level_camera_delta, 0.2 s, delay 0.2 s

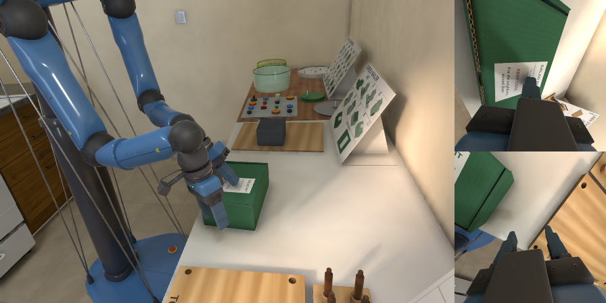R -86 502 607, 17 98 -5, 55 -14 -82, 60. L -37 523 798, 59 79 -18, 75 -62 -23, 0. Base. Camera 1426, -5 47 88, 99 11 0

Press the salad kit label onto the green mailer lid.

R501501499500500500500 L502506500500500500501
